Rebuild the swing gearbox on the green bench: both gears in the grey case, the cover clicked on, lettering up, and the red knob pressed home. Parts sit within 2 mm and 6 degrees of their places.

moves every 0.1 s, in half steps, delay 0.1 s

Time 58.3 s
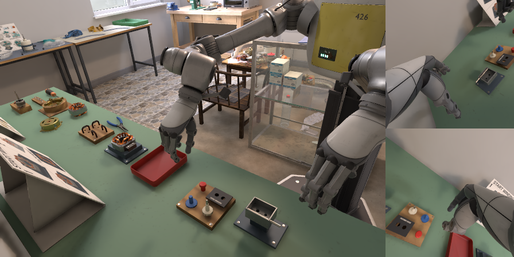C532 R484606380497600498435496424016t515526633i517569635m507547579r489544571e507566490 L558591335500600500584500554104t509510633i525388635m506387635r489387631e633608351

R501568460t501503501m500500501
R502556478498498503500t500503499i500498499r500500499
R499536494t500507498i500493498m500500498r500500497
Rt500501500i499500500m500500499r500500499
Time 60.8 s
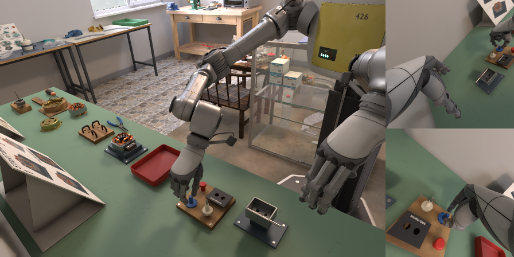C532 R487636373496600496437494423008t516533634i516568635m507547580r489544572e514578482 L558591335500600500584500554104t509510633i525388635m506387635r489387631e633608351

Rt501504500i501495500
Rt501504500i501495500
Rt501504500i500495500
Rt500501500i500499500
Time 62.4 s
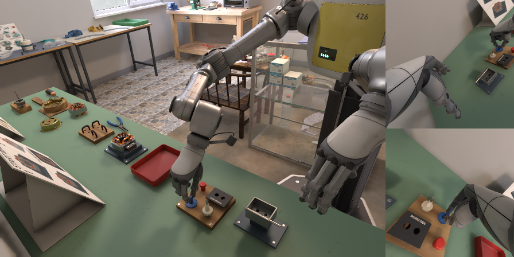C532 R487635373496600496437494423000t517539634i518562635m507547571r489545563e514578482 L558591335500600500584500554104t509510633i525388635m506387635r489387631e633608351

hold
Rt501509497m500501498r500501499
R502494504
R502482504
R502462501
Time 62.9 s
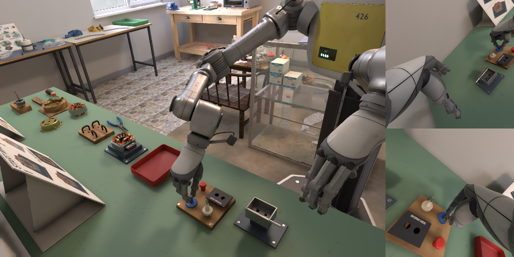C532 R487635373496600496437494423000t517539634i518562635m507548568r489546560e514578482 L558591335500600500584500554104t509510633i525388635m506387635r489387631e633608351

R502438501
R508420499
R537418488
R567432476
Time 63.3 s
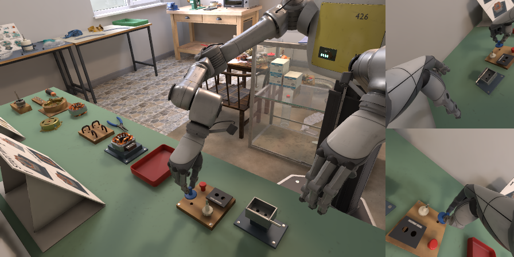C532 R488624373496600496437494423000t517539634i518562635m507548567r489546560e511573483 L558591335500600500584500554104t509510633i525388635m506387635r489387631e633608351

R594462467e514492460
R605486463e523506452
R612498461e529510447
R609496461e532504443
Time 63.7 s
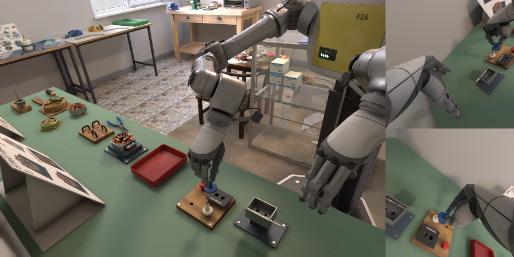C532 R504616367496600496437494423000t517539634i518562635m507548567r489546560e513570477 L558591335500600500584500554104t509510633i525388635m506387635r489387631e633608351

R605498463e534504443
R594500467e535506446
R572504475
R547508486
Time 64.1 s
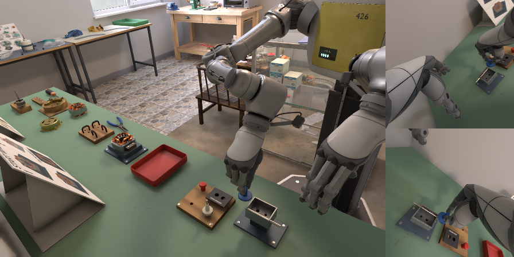C532 R525616359496600496437494423000t517539634i518562635m507548567r489546560e519570466 L558591335500600500584500554104t509510633i525388635m506387635r489387631e633608351

R522506494
hold
hold
hold
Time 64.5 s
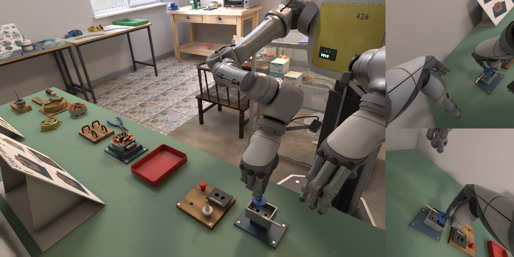C532 R531617356496600496437494423000t517539634i518562635m507548567r489546560e522571462 L558591335500600500584500554104t509510633i525388635m506387635r489387631e633608351

R501508506497500500500
R501518506495500503500
R501524506
R502524504
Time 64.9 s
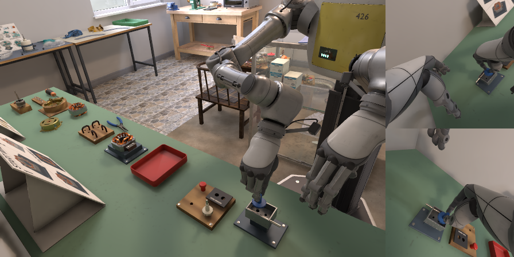C532 R531620357495600494437492423000t517539634i518562635m507548567r489546560e522572463 L558591335500600500584500554104t509510633i525388635m506387635r489387631e633608351

R500522503
R500516503
R500512503
R500510503
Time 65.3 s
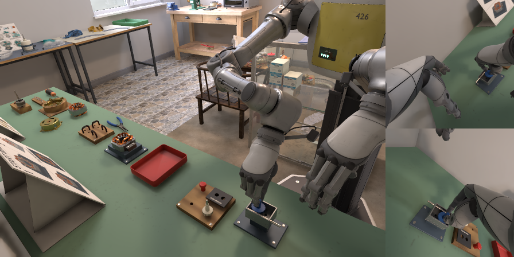C532 R531624357495600494437492423000t517539634i518562635m507548567r489546560e522575464 L558591335500600500584500554104t509510633i525388635m506387635r489387631e633608351

R500506503
hold
hold
Rt501506498i501493498
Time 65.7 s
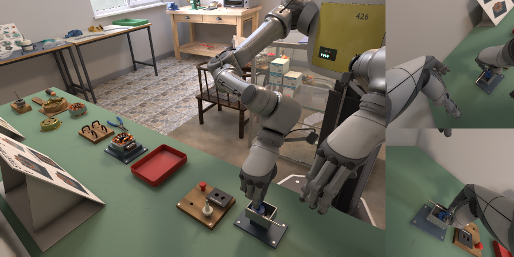C532 R531626357495600494437492423000t517539634i518562635m507548567r489546560e523575464 L558591335500600500584500554104t509510633i525388635m506387635r489387631e633608351

Rt500502499i500498499
Rt500499500i500501500
hold
Ri500501500
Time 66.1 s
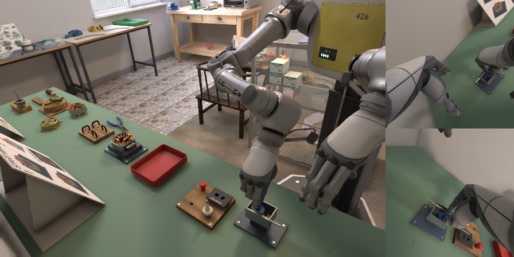C532 R531626357495600494437492423002t516537634i517563635m507548567r489546560e523575464 L558591335500600500584500554104t509510633i525388635m506387635r489387631e633608351

Rt500499500i500501500
Rt500497500i500502500
Ri500502500
Rt500496500
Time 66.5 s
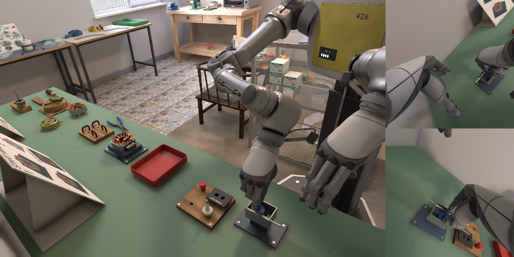C532 R531625357495600494437492423004t516537634i518565636m507548567r489546560e523575464 L558591335500600500584500554104t509510633i525388635m506387635r489387631e633608351

hold
R502496504t499495501i499501500
R502484504t499492501i499504500m500499505r500498504
R496470505t498491501m500499504r500497507
R470468509t499495500m500499508r500498508e489488507
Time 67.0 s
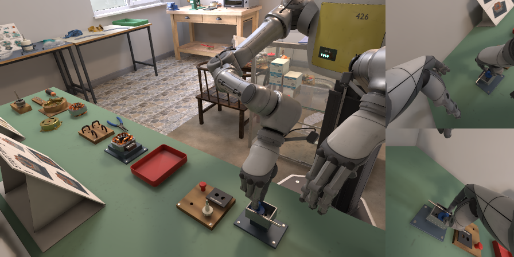C532 R531625357495600494437492423008t516533634i517567636m507548568r489546561e522575464 L558591335500600500584500554104t509510633i525388635m506387635r489387631e633608351

R439474516501500498500t500501500m500500505r500499506e482490519
R413488521r500500504
R399498522501500498500m500500502r500500503
R398504524501500498500m500500502
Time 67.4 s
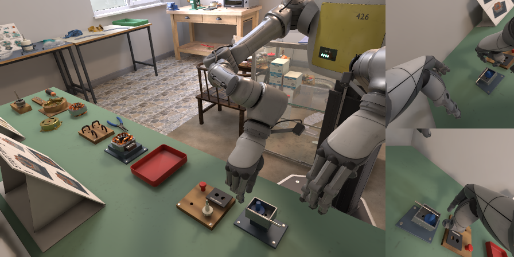C532 R521620359495600495437493423013t515530634i517570636m507547575r489543569e519572468 L558591335500600500584500554104t509510633i525388635m506387635r489387631e633608351

R403506523m499500502
R426512521500500500500m499500502
R452516513m500500502
R478512508m500500502
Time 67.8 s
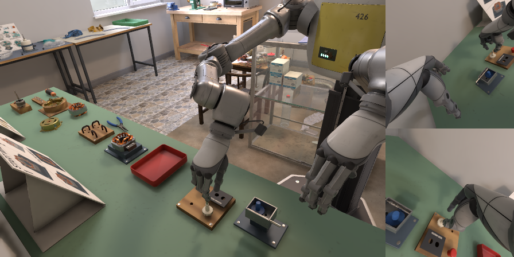C532 R502622363496600496437494422012t515531634i517570636m507547578r489543571e515570473 L558591335500600500584500554104t509510633i525388635m506387635r489387631e633608351

R494504505m500500502
hold
hold
R500514503e508516496
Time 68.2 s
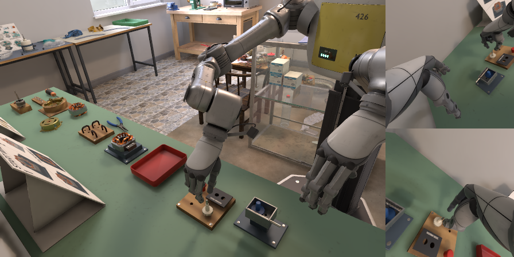C532 R499624363496600496437494423012t515531634i517570636m507547580r489543571e515571474 L558591335500600500584500554104t509510633i525388635m506387635r489387631e633608351

R500528503
R502538501
R502534501
R503526502500500500500
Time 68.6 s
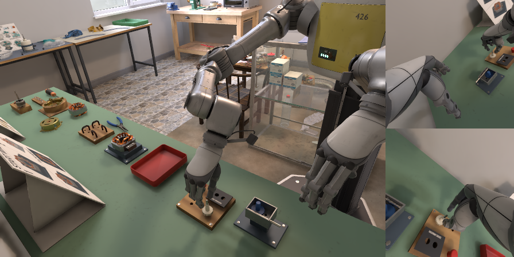C532 R498630363496600496437494423012t515531634i517570636m507547580r489543571e516574473 L558591335500600500584500554104t509510633i525388635m506387635r489387631e633608351

R502516504
R502508504
R502504504
hold
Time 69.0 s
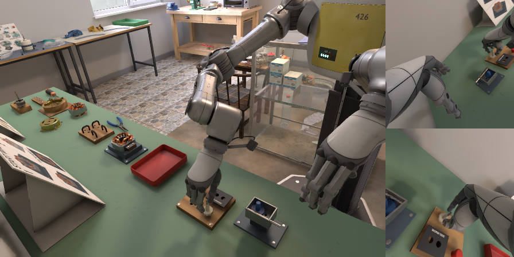C532 R499633363496600496437494423012t515531634i517570636m507547580r489543571e517576473 L558591335500600500584500554104t509510633i525388635m506387635r489387631e633608351

hold
R500498503t501504500i500496500
Rt501506500i500494500
hold
Rt501505500i501494500
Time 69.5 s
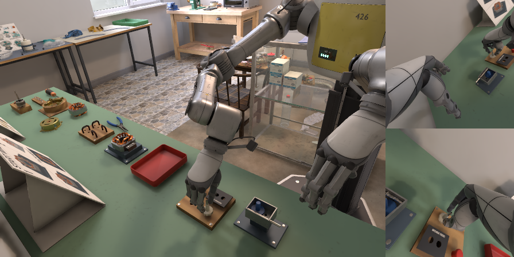C532 R499633363496600496437494423007t516534634i517567636m507547580r489543571e517576473 L558591335500600500584500554104t509510633i525388635m506387635r489387631e633608351

Rt501505500i501494500
Rt501505500i501494500
Rt501505500i501494500
Rt500504498i500495498
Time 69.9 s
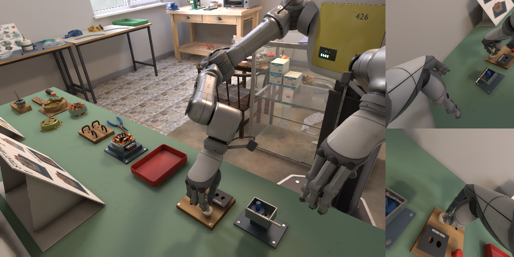C532 R499633363496600496437494423000t517539635i518561636m507547580r489543571e517576473 L558591335500600500584500554104t509510633i525388635m506387635r489387631e633608351

Rt501508497i501491496m500500497r500500497
Rt501509497i501491496
Rt501511497i502491497m500500496r500500497
Rt501510497m500500497r500500497
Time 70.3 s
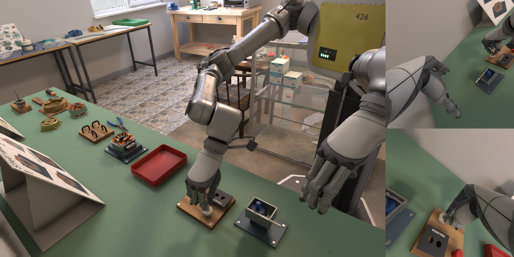C532 R498633363496600496437494423000t517539634i517560635m507547578r489543569e517576473 L558591335500600500584500554104t509510633i525388635m506387635r489387631e633608351

Rt501510497m500500497r500500497
Rt501509497m500500497r500500497
Rt501509497m500500497r500501497
R500490503
